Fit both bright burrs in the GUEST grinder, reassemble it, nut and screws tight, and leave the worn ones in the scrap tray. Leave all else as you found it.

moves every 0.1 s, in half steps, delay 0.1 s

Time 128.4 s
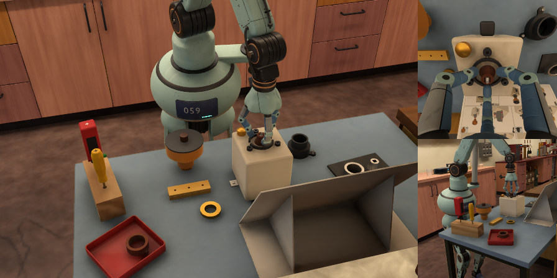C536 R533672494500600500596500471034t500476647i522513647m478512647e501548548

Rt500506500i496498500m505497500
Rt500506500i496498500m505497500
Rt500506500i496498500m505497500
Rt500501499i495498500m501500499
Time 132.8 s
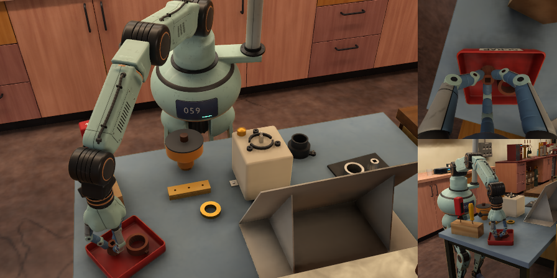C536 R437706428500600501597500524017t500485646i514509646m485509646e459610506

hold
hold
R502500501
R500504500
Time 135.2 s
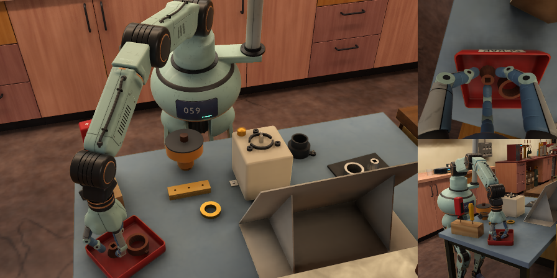C536 R437706428500600500597500524035t500475646i522513647m478513647e459609506

R500426500500504500500
R503406502500506500500i501500500
R514396508500506500500
R529400511500506500500
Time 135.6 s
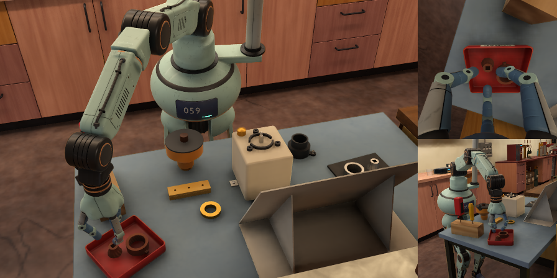C536 R438689429500600500598500521038t500473646i523514647m477514647e461596509

R555418520500508500500
R578438529501508498500
R592462537501506498500
R600480540501506498500
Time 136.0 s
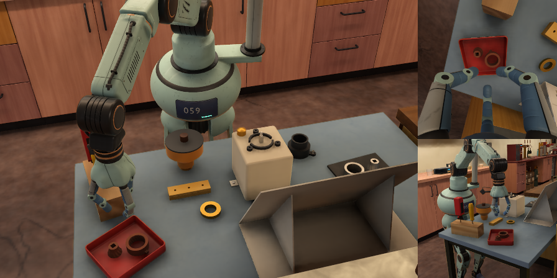C536 R451672434500600499599500516038t500473646i523513647m477514647e470579516

R602492539500508500500
R604498538502508501500
R602500539503506500500
R602500539501506498500
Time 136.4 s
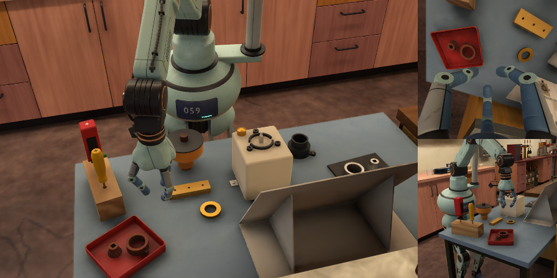C536 R473671443499600500599501510038t500473646i523513647m477514647e481568522

R601498538501508498500
R602498539501508498500
R602500539501508498500
R601500538500506500500
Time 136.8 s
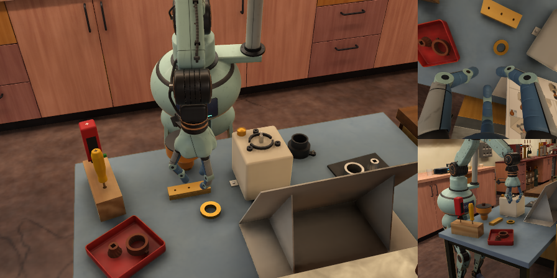C536 R496671452500600500600500504038t500473646i523513647m477514647e490563527

R602498539500506500500
R602498539501508498500
R601498538501508498500
R604500538501506498500
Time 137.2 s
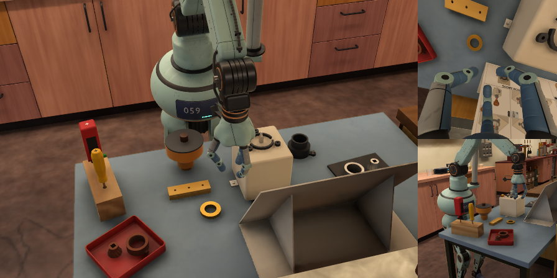C536 R518670461499600500600501499038t500473646i523513647m477514647e499560532

R604500538501506498500
R602498539498508499500
R601498538498508499500
R602498539501506498500
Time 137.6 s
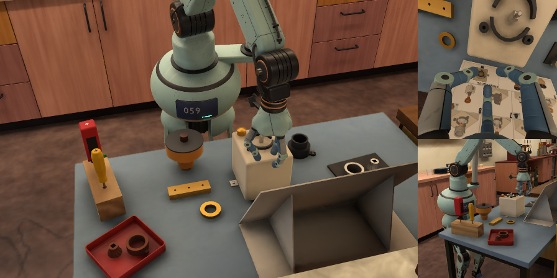C536 R541670470499600499600501493038t500473646i523513647m477514647e508559535

R604500538501506498500
R604500538501508498500
R604498538501508498500
R601500538500506500500
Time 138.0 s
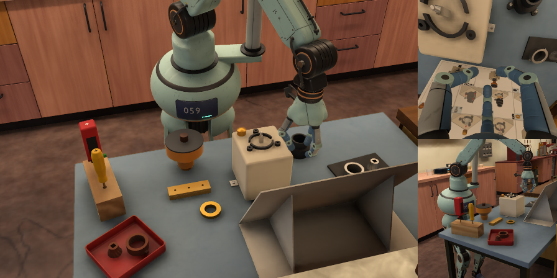C536 R564670479499600500599501488038t500473646i523513647m477514647e519562538

R601500538500506500500
R602500539501508498500
R604498538500508497500
R604500538500508497500
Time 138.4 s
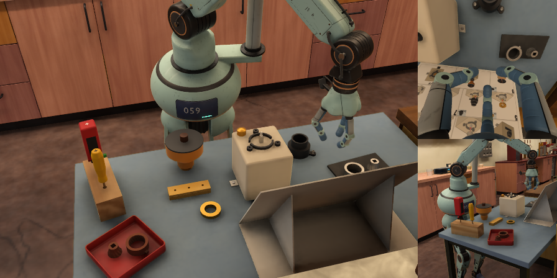C536 R586670488499600500598501482038t500473646i523513647m477514647e530567540

R601508538501506498500
R598518536500506500500
R590540533498508499500
R575564529500508497500
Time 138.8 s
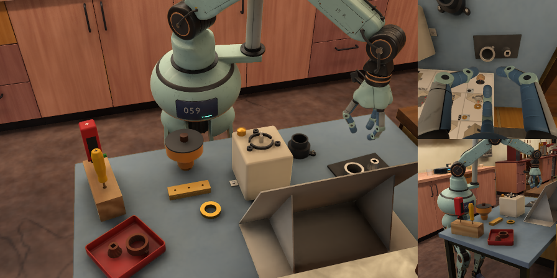C536 R608672497499600500597501477038t500473646i523513647m477514647e543578542

R550586519501506498500
R526592509500506500500
R510578503
R502554501500502497500
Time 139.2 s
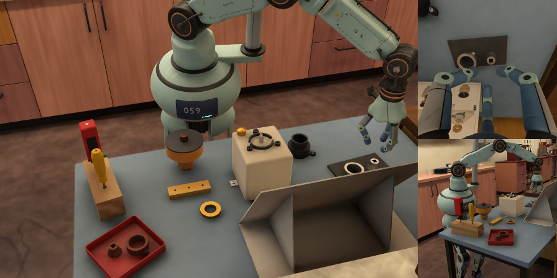C536 R617691501499600500596501472038t500473646i523513647m477514647e551590541

R498526499500502497500
R498508499
hold
hold
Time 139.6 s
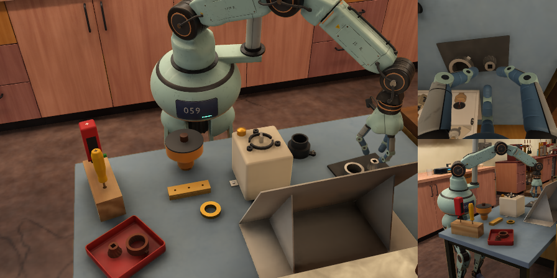C536 R617696501500600500596500471038t500473646i523513647m477514647e551592540

hold
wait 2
R504510505
R505520511
R506532512
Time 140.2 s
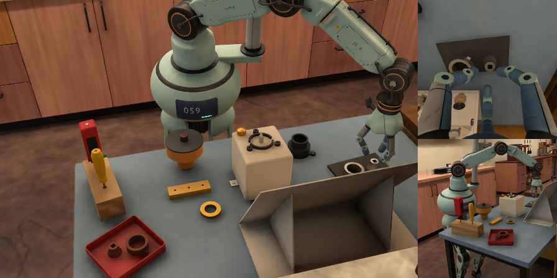C536 R618697501500600500596500471038t500473646i523513647m477514647e552593541

R506538509
R502532504
R499522502
R500510500
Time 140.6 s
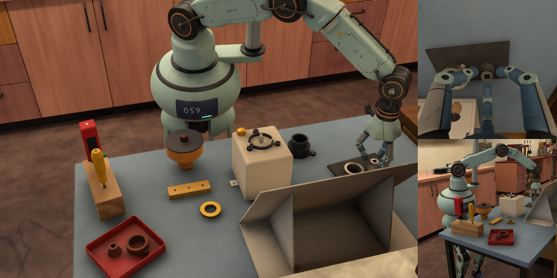C536 R619704503500600500596500471038t500473646i523513647m477514647e554597540

hold
R500500500
hold
Rt500505500i495497500m504497500
hold
Rm505497500
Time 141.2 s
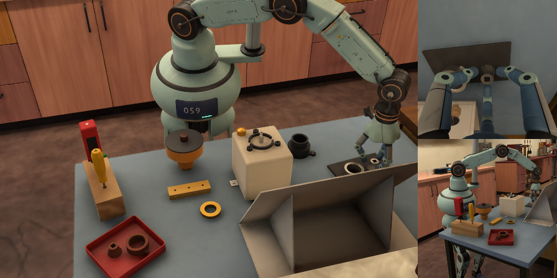C536 R619705503500600500596500471034t500475646i522512647m478513647e554597540

Rt500505500i495497500m505497500
Rt500505500i495497500m505497500
Ri495497500m505497500
Rt500505500i495497500m505497500
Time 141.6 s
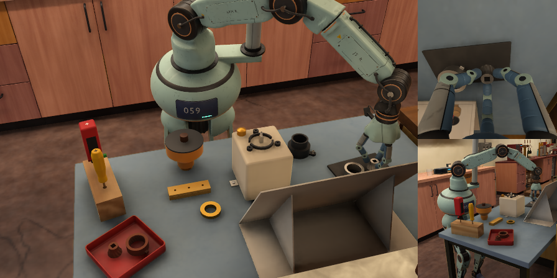C536 R619705503500600500596500471022t500481647i516509647m483509647e554597540

Rt500504498i494497497m506497497
Rt500511494i485492491m515492491
Rt500517490i477487484m523487484
Rt500519490i476487484m524486484
Rt500518491
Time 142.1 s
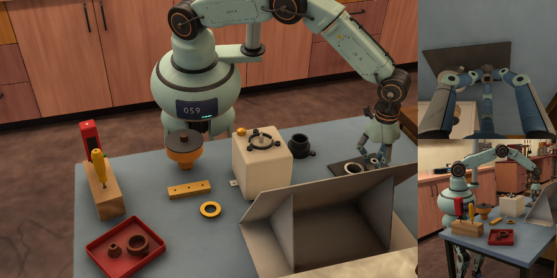C536 R619705503500600500596500471018t500483646i514508646m485508646e554597540

Ri477487485
Rt500517491
hold
R500496500
R500484500
R496468499
R477448498
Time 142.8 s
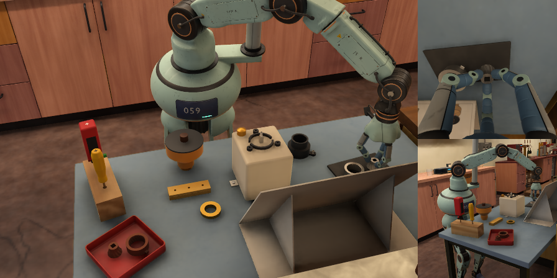C536 R619703503500600500596500471018t500483646i514508646m485508646e553594541

R454436496
R429436496
R415446495502502501500
R407450492
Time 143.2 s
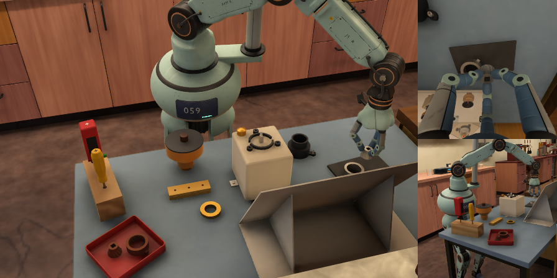C536 R607690502500600500596499471018t500483646i514508646m485508646e542578541

R407454492
R407454492
R405456491499502502500
R405454491
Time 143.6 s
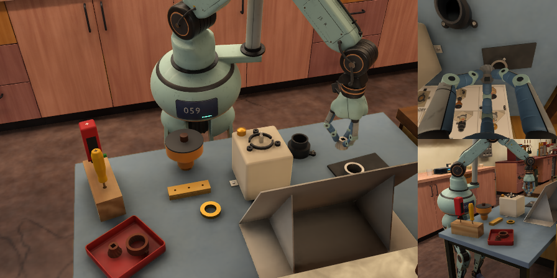C536 R586680500501600500595499470018t500483646i514508646m485508646e528563543

R407454492
R407454492502502501500
R407456492
R405456491
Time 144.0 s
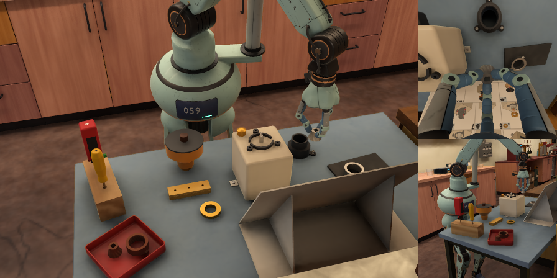C536 R566670497501600500595499469018t500483646i514508646m485508646e514553547

R405454491
R407456492500502503500
R407462492
R420478494
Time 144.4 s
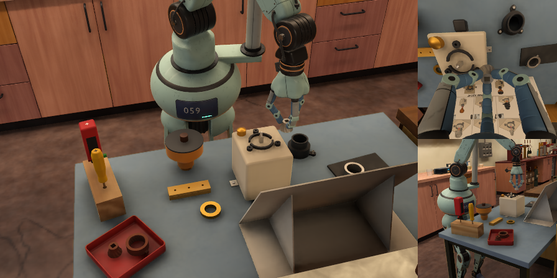C536 R545660495500600500595500468018t500483646i514508646m485508646e501545553

R436498493
R462516495
R487526498
R498518499
